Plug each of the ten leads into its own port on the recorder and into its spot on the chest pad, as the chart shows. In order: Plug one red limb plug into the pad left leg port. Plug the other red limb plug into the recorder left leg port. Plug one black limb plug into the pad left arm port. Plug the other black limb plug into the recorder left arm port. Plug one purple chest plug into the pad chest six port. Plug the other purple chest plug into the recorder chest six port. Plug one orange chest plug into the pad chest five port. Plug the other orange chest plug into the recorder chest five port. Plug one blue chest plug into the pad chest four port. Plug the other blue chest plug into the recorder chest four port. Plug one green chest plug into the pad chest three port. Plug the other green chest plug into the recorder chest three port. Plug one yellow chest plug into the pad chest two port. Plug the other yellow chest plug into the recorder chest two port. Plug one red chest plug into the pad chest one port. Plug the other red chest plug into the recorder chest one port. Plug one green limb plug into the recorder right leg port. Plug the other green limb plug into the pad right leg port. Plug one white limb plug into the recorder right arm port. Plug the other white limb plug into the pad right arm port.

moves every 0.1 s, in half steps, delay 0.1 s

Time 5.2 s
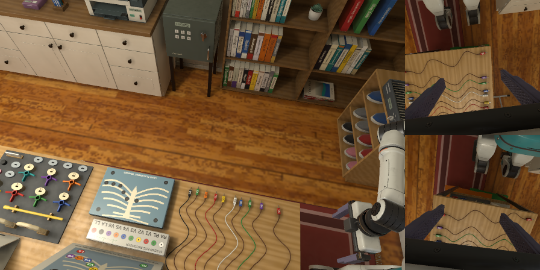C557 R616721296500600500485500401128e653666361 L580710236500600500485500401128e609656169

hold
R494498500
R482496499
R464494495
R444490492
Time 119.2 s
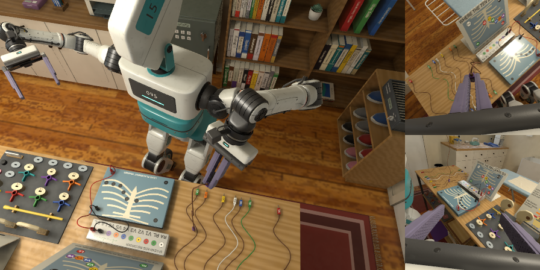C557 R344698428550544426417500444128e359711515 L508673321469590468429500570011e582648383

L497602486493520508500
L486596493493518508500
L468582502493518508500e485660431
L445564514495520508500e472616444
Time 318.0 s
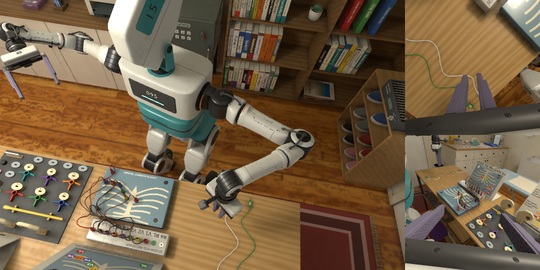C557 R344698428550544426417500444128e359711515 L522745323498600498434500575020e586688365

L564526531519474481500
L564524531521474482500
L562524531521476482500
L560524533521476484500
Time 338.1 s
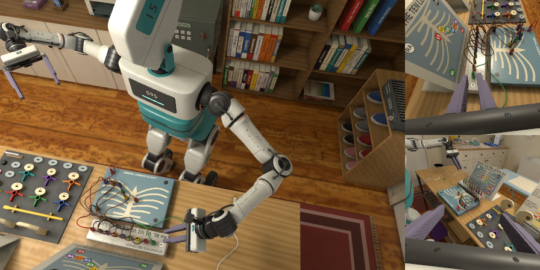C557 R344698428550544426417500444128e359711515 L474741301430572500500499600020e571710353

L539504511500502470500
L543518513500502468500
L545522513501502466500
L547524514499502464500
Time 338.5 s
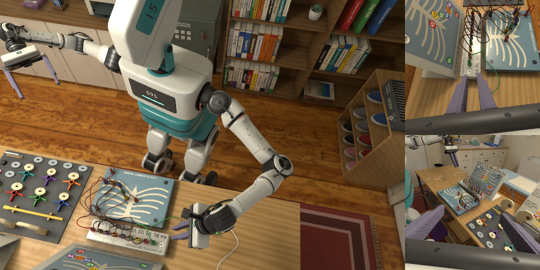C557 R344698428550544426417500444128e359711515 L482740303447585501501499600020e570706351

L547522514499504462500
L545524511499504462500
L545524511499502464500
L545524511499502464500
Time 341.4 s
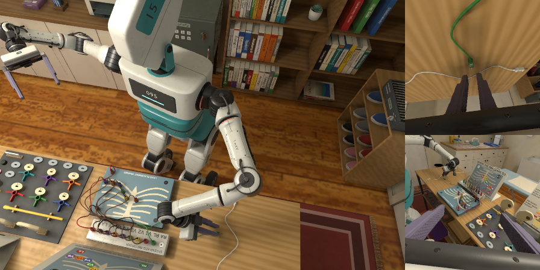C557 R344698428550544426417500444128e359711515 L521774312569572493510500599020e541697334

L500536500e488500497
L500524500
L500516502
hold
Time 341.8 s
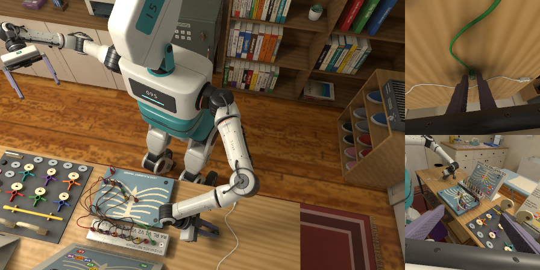C557 R344698428550544426417500444128e359711515 L521782312569572492511500599020e539698334

hold
L500502500500500500480
hold
hold
hold
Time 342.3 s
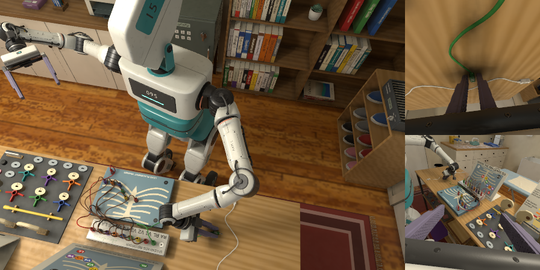C557 R344698428550544426417500444128e359711515 L521783313569572492511500599014e538698334

hold
hold
L500490498
L500474500
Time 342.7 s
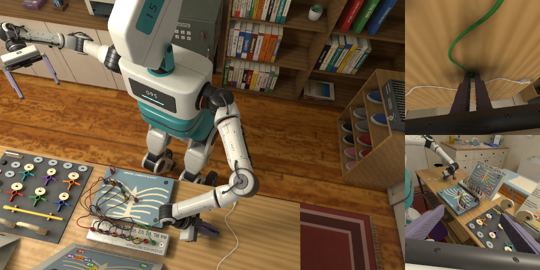C557 R344698428550544426417500444128e359711515 L520782313569572492511500599011e538698334

L496452502502502504500e510460499
L489434507502502506500e514444499
Re498502498 L479420514503504512500e522434506
L470414520505506518500e529440510
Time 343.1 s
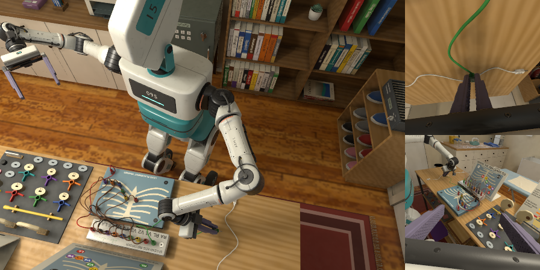C557 R344698428550544426417500444128e359711515 L519771314565575491513500599011e541691334

L458412527504510526500e537434517
L451414532506512531500e537438521
L449414534508512531500e533456520
L449416534510510531500e533468520
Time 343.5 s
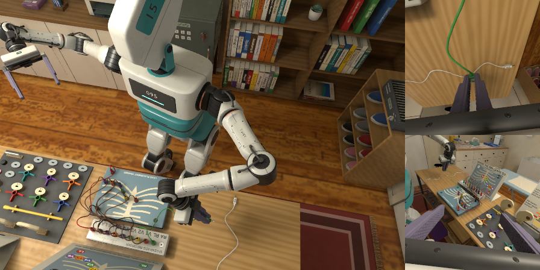C557 R344698428550544426417500444128e359711515 L509752320547587489521501598011e549677337

L447420536510510531500e527474518
L443424538510512531500e519476515
L434434545510512531500e509478511
L428448551512512531500
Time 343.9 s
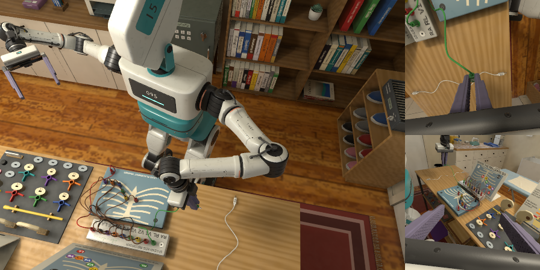C557 R344698428550544426417500444128e359711515 L497734328525597492530501595011e555671341

L419462558512512531500
L413470564514512531500
L411474565514512531500
L411476565514512531500
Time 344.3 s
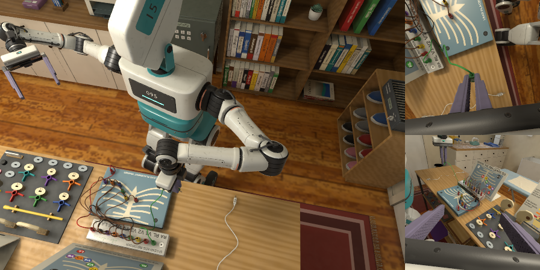C557 R344698428550544426417500444128e359711515 L479726341501600499539500592011e553668341

L411478567516512529500
L411480567516512529500
L417494562516512531500
L428514555518512531500
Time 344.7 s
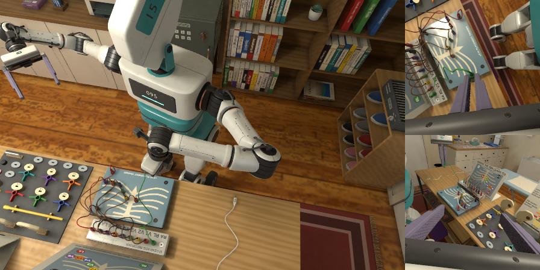C557 R344698428550544426417500444128e359711515 L460721356480598510547500588011e547667339

L440540546518510529500
L455562535518510529500e520554496
L480572525518512529500e544560507
L507570517518512527500
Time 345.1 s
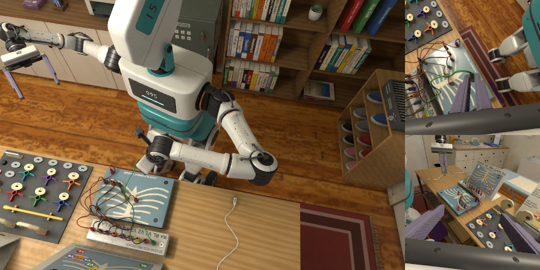C557 R344698428550544426417500444128e359711515 L449731365462589525555500584011e547676337

L538560505518512527500
L558550496518510525500
L565544495516510521500
L559542494513508515500
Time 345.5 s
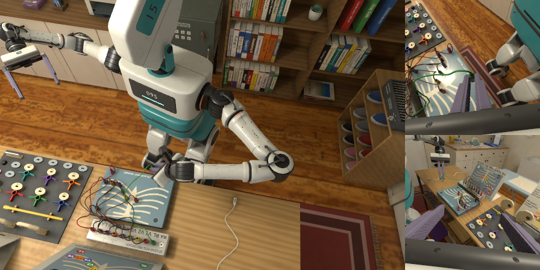C557 R344698428550544426417500444128e359711515 L458743366448575540561500579011e565689345

L540544495509506509500
L524548498504504504500
L512550499
L504552498500500500500
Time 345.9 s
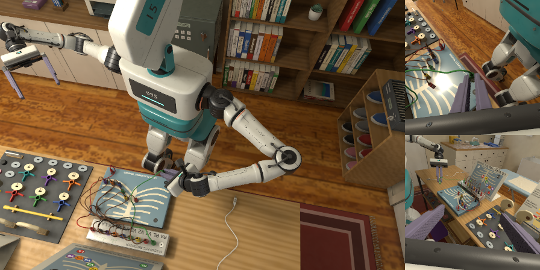C557 R344698428550544426417500444128e359711515 L465751366445569547564500576011e574694353

L502548498
L502540498
L502528500
L502518500
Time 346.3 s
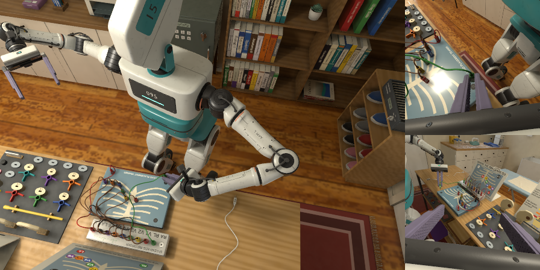C557 R344698428550544426417500444128e359711515 L466762365445569547565500576011e574697352

hold
L500502500
hold
hold
L500504498
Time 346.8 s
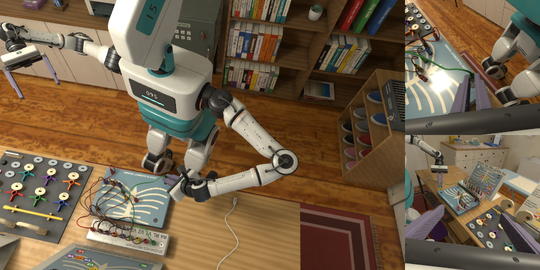C557 R344698428550544426417500444128e359711515 L466764365445569547564500576011e574697352

L500510496
L500516494500500502500
L500518494
L498516500
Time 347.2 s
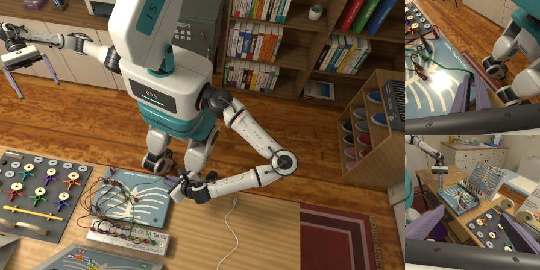C557 R344698428550544426417500444128e359711515 L466767364444568547565501576011e573698352

L496512502
L496512502
L498514502e490498493
L500516502
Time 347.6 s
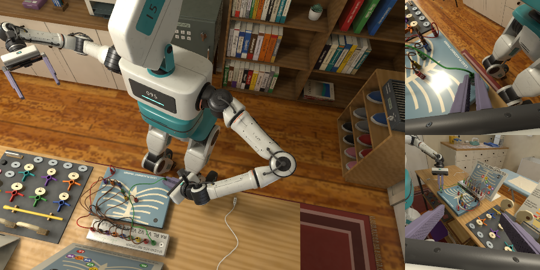C557 R344698428550544426417500444128e359711515 L465770365444568547565501576011e572699351

L500516500
L500522500
L500522500
L500522500
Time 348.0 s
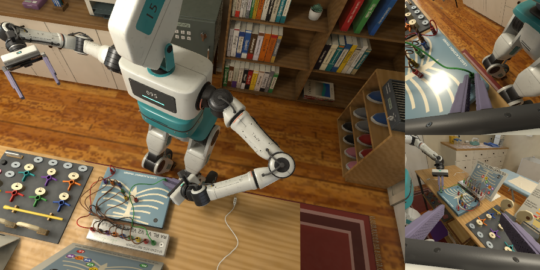C557 R344698428550544426417500444128e359711515 L465772365444568547565501576011e571699351

L500520500
hold
hold
L500506500
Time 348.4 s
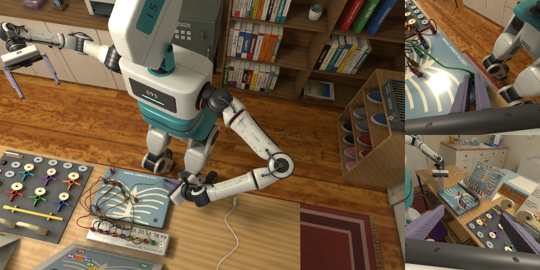C557 R344698428550544426417500444128e359711515 L465773365443567547565501576011e571700350

L500496500
L500494500
hold
hold
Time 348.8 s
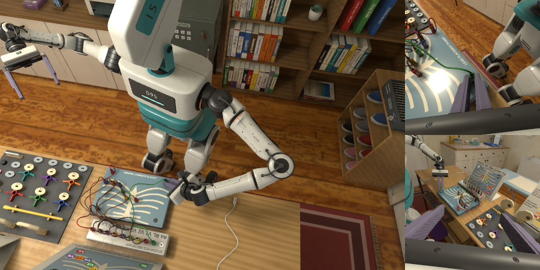C557 R344698428550544426417500444128e359711515 L465773365444569546564500576011e571700350

hold
L500498500
L500502500502500500510
L500502500502500500509
hold
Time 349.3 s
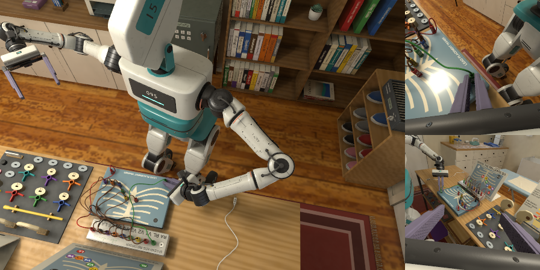C557 R344698428550544426417500444128e359711515 L465773365444568547564500576011e571700350

hold
hold
hold
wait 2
L504496496
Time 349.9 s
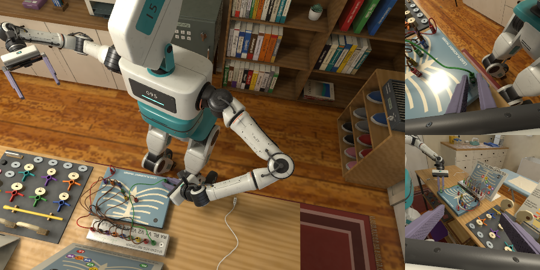C557 R344698428550544426417500444128e359711515 L465773365444568547564500576020e571700350

L509490493
L515482487
L521474484498500500500
L526468480
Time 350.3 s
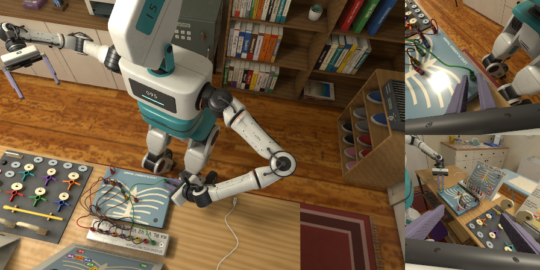C557 R344698428550544426417500444128e359711515 L468770363444568547564500577020e572699351

L526460478
L524448480
L521434482
L519420485500500500500
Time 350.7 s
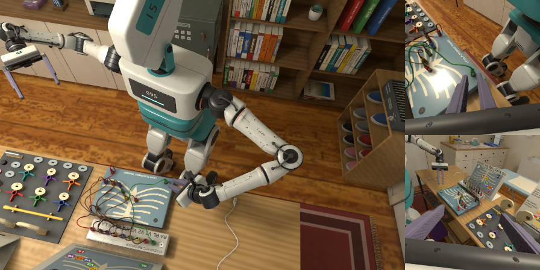C557 R344698428550544426417500444128e359711515 L473760358444569546564501577020e577695355

L517414487498498500500
L519426489498494496500
L523444490497488492500
L529470488493480489500
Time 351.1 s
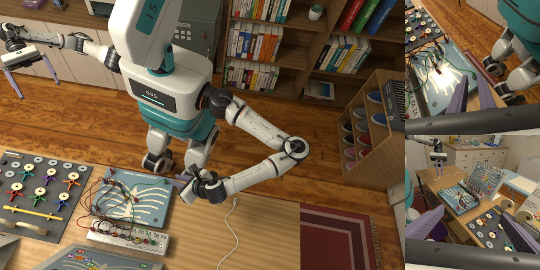C557 R344698428550544426417500444128e359711515 L478743355444571543561501579020e582691360

L533492486491474485500
L537504487491472483500
L539508487491470481500
L541508487491470481500
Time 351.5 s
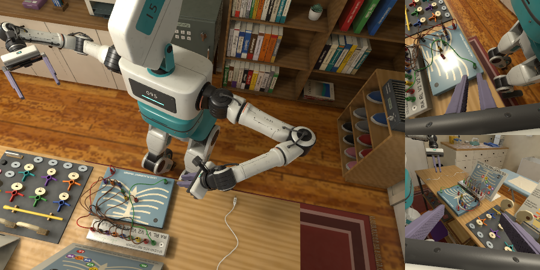C557 R344698428550544426417500444128e359711515 L485741352446580527545501590020e588689369

L541508487492470479500
L541510487494470479500
L541510489496470480500
L543508489498470478500
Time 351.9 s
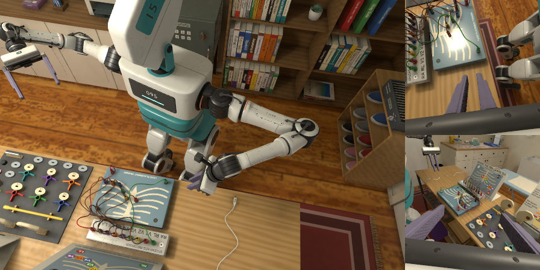C557 R344698428550544426417500444128e359711515 L494743349454588510522501597020e592688377

L545508489498470478500e505504510
L545508491500470478500e504504506
L543508491500470480500e502502504
L543508493502470478500
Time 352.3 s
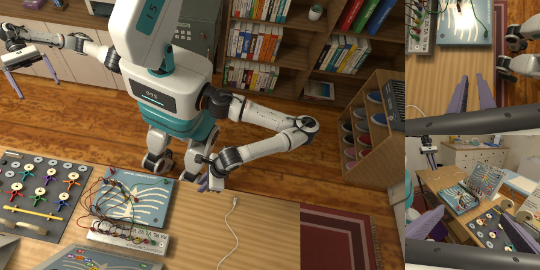C557 R344698428550544426417500444128e359711515 L504745347468595500499500600020e593688380

L543510493504468478500
L543514493504470478500
L542516495504470478500
L540516495505470480500
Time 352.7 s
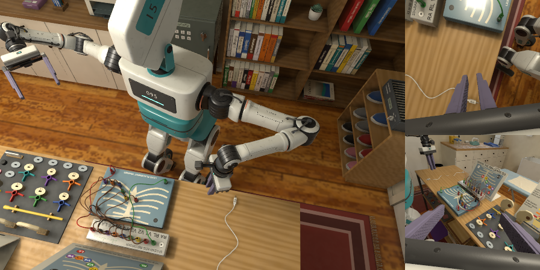C557 R344698428550544426417500444128e359711515 L514747346484599496476500597020e593688379

L540516495507470481500
L540516497509470481500
L540516499509470481500
L540516497509470481500
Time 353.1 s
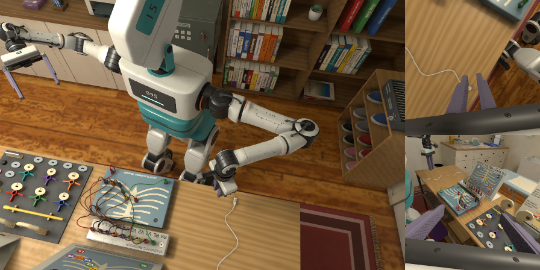C557 R344698428550544426417500444128e359711515 L522751345499600500454499589020e592688376

L540516497511470481500
L538514499513470483500
L538514501513470483500
L538514501513470483500
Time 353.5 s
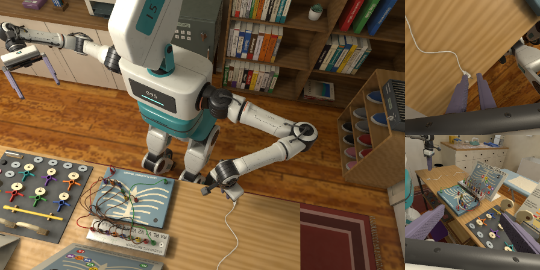C557 R344698428550544426417500444128e359711515 L531754345511599511435499576020e590688373

L536516501515470485500
L536516501515470487500
L534514501515470487500
L528516502517472487500
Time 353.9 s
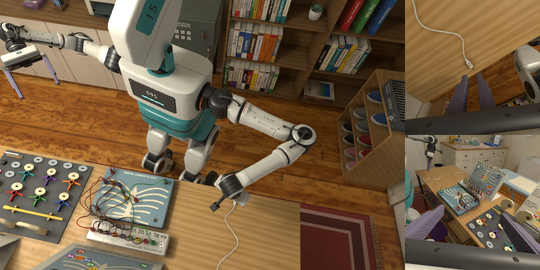C557 R344698428550544426417500444128e359711515 L539758345518595525419500558020e589689371

L520522501517472489500
L514528505519470491500
L506530506519470491500
L500530506517474493500
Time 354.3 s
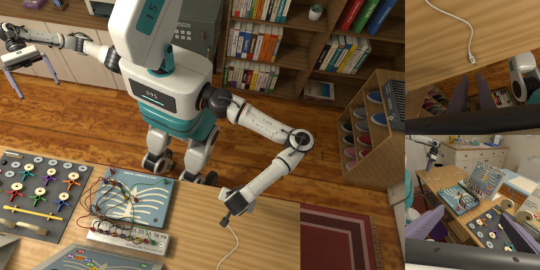C557 R344698428550544426417500444128e359711515 L543763346517589543408499539020e587690367

L498526504514478495500
L500520504510484497500
L500512502506490496500
L498504500502494498500
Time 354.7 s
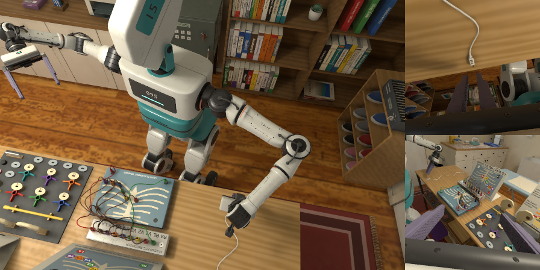C557 R344698428550544426417500444128e359711515 L543768347513583554403500524020e584693363

hold
L500500500
hold
L500502500
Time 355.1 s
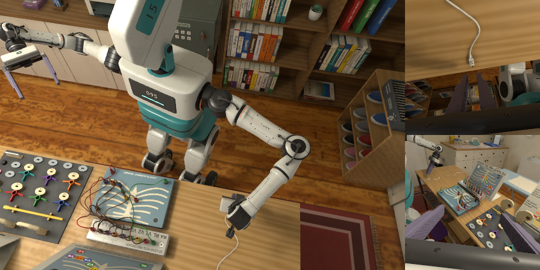C557 R344698428550544426417500444128e359711515 L543768347513583554403500522020e584693363

L500512500506500498500
L500524500514498497500
L498540502522496496500e469518464
L498548502524494496500e461524459
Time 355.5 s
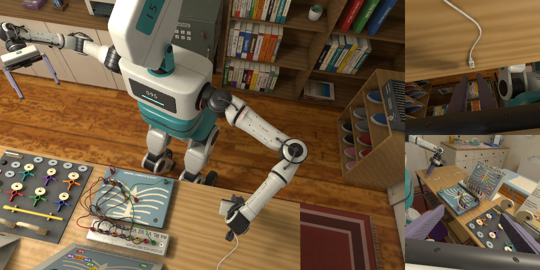C557 R344698428550544426417500444128e359711515 L543772347513579560402500521020e582695361

L498544500516496497500e468524470
L500536502508498499500e481514483
L500526500
L500516498
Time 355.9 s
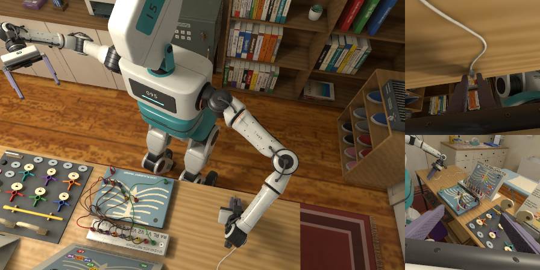C557 R344698428550544426417500444128e359711515 L543781347513571570402500519020e575699354

L500508500
hold
hold
L500500500500500500480
hold
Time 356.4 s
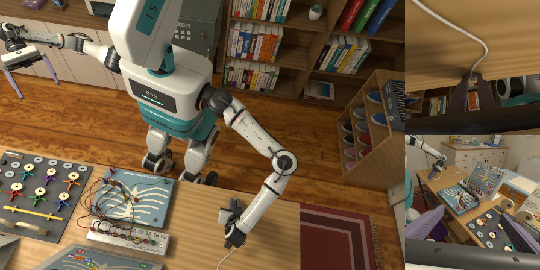C557 R344698428550544426417500444128e359711515 L542782347513571569402500519020e574700353

hold
hold
hold
hold
L502490502
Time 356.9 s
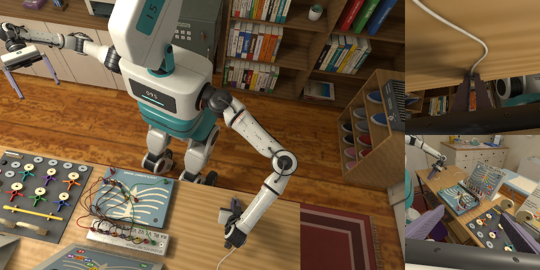C557 R344698428550544426417500444128e359711515 L542782347513571569402499519011e574700353

L502476506
L501454510
L503436514
L505426514496502500500
